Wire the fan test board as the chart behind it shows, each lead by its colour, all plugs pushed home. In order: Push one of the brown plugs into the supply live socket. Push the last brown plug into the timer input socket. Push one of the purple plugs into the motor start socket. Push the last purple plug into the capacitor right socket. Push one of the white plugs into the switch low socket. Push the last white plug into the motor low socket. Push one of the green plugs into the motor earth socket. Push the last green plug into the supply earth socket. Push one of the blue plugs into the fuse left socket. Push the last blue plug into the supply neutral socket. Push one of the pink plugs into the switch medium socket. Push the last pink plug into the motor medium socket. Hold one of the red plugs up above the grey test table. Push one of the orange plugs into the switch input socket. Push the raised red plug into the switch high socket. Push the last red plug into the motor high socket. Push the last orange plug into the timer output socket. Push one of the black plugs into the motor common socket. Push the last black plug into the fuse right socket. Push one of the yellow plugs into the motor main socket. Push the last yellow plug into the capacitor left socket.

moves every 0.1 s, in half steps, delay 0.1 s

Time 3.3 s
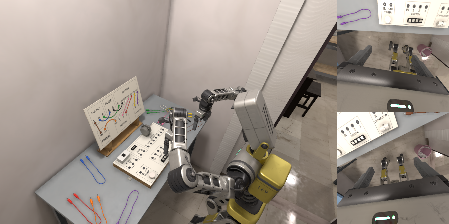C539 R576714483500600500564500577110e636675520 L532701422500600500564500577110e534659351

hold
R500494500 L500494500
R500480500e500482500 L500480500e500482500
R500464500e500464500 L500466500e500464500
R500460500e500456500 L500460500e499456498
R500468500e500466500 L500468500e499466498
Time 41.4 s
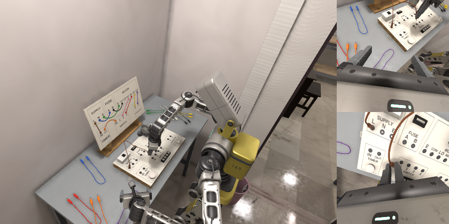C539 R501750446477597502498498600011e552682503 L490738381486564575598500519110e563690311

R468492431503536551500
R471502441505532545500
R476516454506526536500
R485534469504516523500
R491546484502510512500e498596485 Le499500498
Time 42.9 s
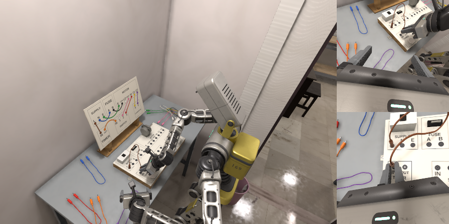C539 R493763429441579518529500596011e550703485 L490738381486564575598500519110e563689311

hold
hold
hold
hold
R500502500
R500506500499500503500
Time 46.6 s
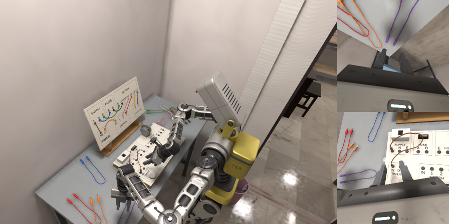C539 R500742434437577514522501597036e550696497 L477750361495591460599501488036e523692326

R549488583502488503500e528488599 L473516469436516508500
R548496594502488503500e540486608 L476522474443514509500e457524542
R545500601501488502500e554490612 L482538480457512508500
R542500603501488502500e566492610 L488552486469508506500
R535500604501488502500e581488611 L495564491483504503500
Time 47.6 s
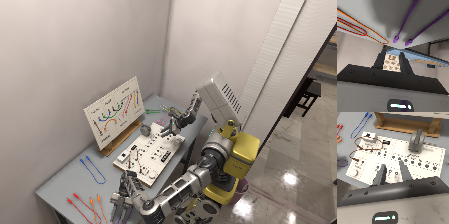C539 R521740487431572499499500600036e593691551 L471770354481561423597500476036e511703340

R547498600499490503500e652486545
R550498598499490503500e653490527
R556498592501488502500e655494511
R562498589502488503500e655496491 Le500500500
R570498587499488503500
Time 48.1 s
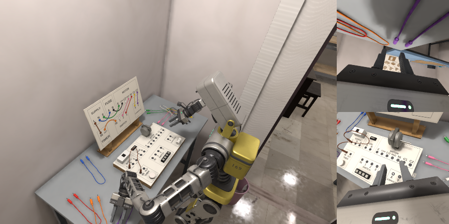C539 R536739512429570492488500599036e634689556 L471770355481562423597500476036e511703340

R575498584499488503500
R580498581500488504500
R586500576502486503500
R590498574501486502500
R593498572499486503500e589516429
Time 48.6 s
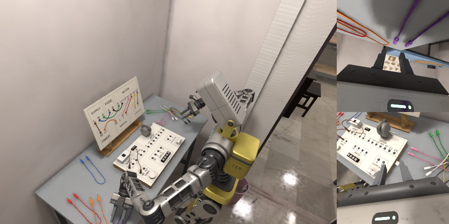C539 R558738533429568483477500597036e668691541 L471770355482562423597500476036e511703340

R597498570499486503500e575526430
R601498565499486503500e560528434
R597500554499488503500e546524442
R585500542499490503500e532518455
R557500532500492500500e513510479
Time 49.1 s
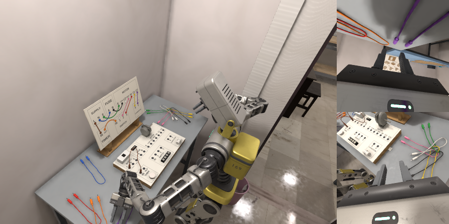C539 R583738549428565475468500595036e684698525 L471770355481562423597500476036e511703340

R529500523e503506494
R510500513501496497500
hold
hold
R499502498500500500500
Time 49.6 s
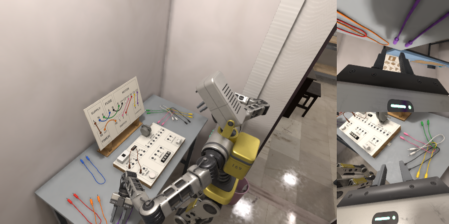C539 R587738552429566474465500594036e684698524 L471770355482562423597500476036e511703340

hold
R500500500 L500502500500500500485
L502510499
L502522499
L502532499
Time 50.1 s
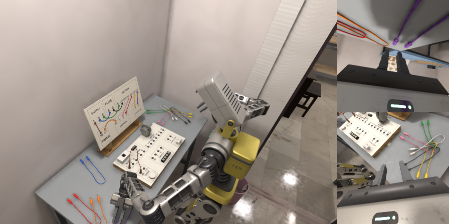C539 R587738552429566474465500594036e684698524 L471772354482562423597500477021e511704340

L501536502500502500500
L500528500
L500520500
hold
hold
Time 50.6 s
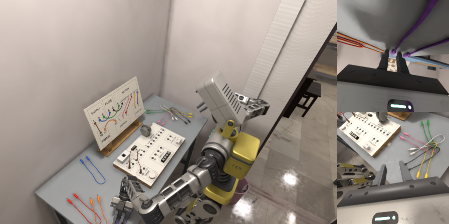C539 R587738552429566474465500594036e684698524 L471778354481561423597500476021e510706342

hold
L500500500500500500479
hold
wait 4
L500492500
L500482500
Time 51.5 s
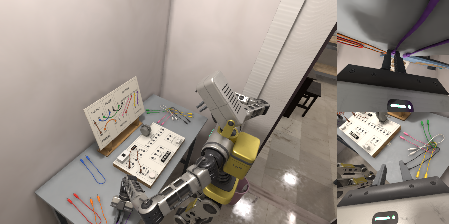C539 R587738552429566474465500594036e684698524 L471778354481561423597500476010e510706342

L501466502
L502454508503498501500
L505446525504496500500
L508446543508494498500
L513452568514490497500
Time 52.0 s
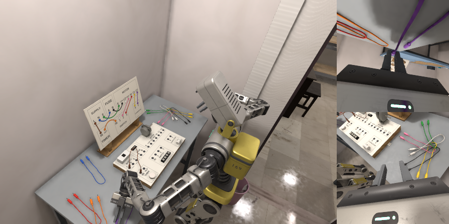C539 R587738552429566474465500594036e684698524 L472767358482564425597500477010e511703341

L519460588519486496500e475494533
L522464600521484497500e465484547
L523466606521484497500e461472554
L521466607523484496500e465474556
L521468607524482498500e469476559
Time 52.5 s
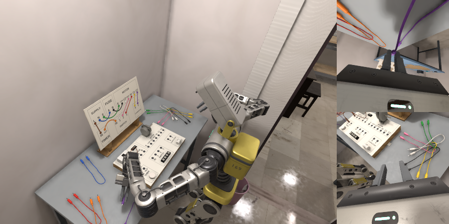C539 R587738552429566474465500594036e684699524 L477757383493576436599501490010e502698353

L522468609524482498500e472466560
L522466609522484499500e473452561
L522464609523484501500e477450561
L521466607523484501500e485466559
L524470608526484501500e488480553
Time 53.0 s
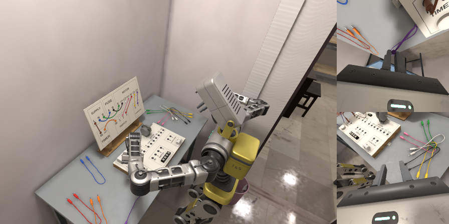C539 R587738552429566474465500594036e684698524 L483748412502588453600501505010e496688369

L530476607524484502500e491490553
L539478606524484502500
L545484605523484503500
L551488602524484505500
L553492603524484505500
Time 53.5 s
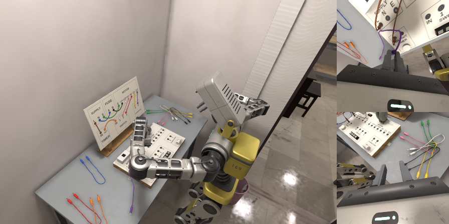C539 R587738552429566474465500594036e684699524 L494742443504597476598501522010e494687384

L553492603524484505500
L553492603524484505500e505494562
L552490601523484508500
L552490601523484508500
L553490603523484508500
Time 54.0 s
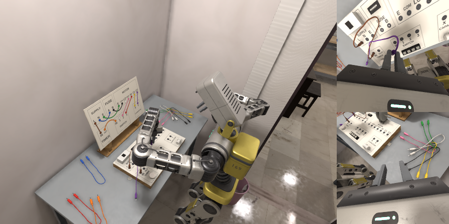C539 R587738552429566474465500594036e684699524 L507739467501600494594501535010e496686401

L552490604524484510500
L551490602522484511500
L552490601522486511500e531492576
L552488601522486511500e537486573
Re500498500 L551488602522484511500
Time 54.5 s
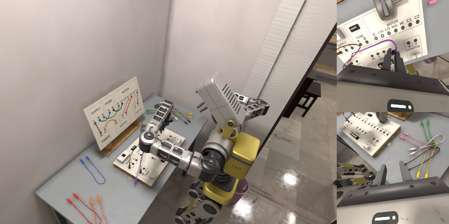C539 R586738552429566474465500594036e684699524 L521737495492599513588501548010e503685421

L550488601521484513500
L550488601521484513500
L549490599519484514500
L544490595519484514500
L529500576520484516500
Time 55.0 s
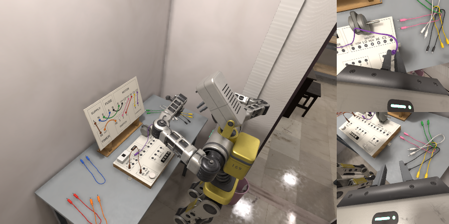C539 R586738552429566474465500594036e684698524 L534734521477593528579501561010e520683442

L508512551520484516500
L478530517518486515500
L455548489516486516500
L447562470515486514500e468518476
Re500500500 L452570467511488512500
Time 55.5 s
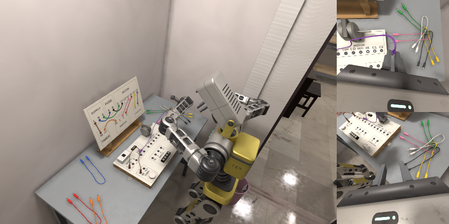C539 R586738552429566474465500594036e684699524 L531741528460583539570500572010e520687442

L466572476507492508500
L481572486
L492566493501498502500
L496550497
L502532499
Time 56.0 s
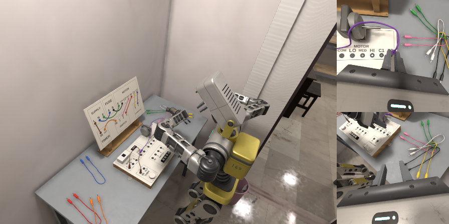C539 R586738552429566474465500594036e684698524 L525759524454579540566500575010e519695441

L500518500
L500508500
L500504500
hold
hold
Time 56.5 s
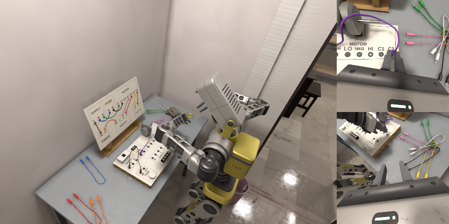C539 R587738552429566474465500594036e684698524 L525763524454579540566500575010e519697441

hold
hold
hold
hold
hold
L500504500501500502500
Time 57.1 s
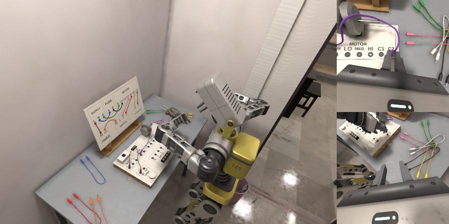C539 R587738552429566474465500594036e684698524 L525763524454579540566500575010e519697441

L499510498
L499512498503500501500
L498510501
L500510500500500500500
L500512500
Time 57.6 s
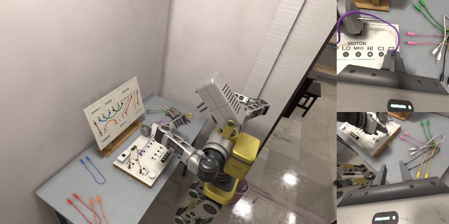C539 R587738552429566474465500594036e684698524 L525766524453578541566500575010e519699441

L500514500
L500518500
L501522497
L501522497
L501524497
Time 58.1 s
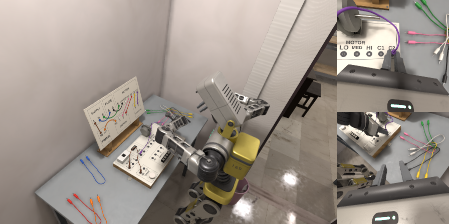C539 R587738552429566474465500594036e684698524 L525768524452577542566500575010e520700441

L499524498
hold
hold
hold
L501506497
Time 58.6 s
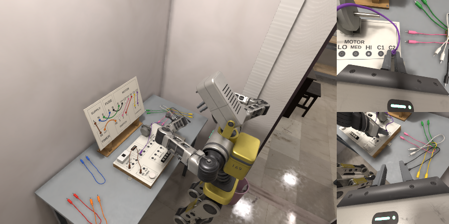C539 R587738552429566474465500594036e684698524 L525769524452577542566500575010e520701441

L502498499496500497510
L502498499496500497508
L500494500
L500490500
L501482497
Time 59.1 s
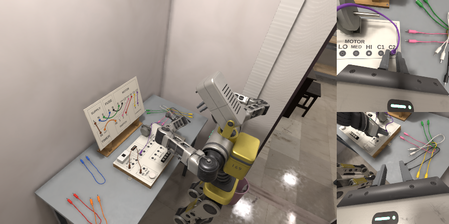C539 R587738552429566474465500594036e684698524 L525768523453578541566500575018e519700441

L504466495e491474496
L508450493499502498518e488464495
L510432494494508494500e486456492
L508422493487516489500e481450486
L501426486478526480500
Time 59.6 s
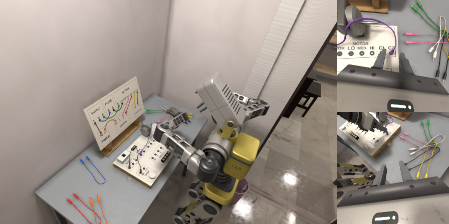C539 R586737552429565474465500594036e684698524 L527755522457581541569500572036e516690438

L495438475470534475500
L479454459462540473500
L468474442458544473500
L456490426454546475500
L449500417452546479500
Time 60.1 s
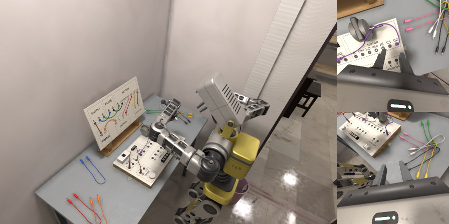C539 R587738552429566474465500594036e684699524 L521742509491598517591501541036e509685430

L443504411450546485500
L440502410449546487500
L437500409448546493500e505488509
L436498410446546498500
L432496412445546504500
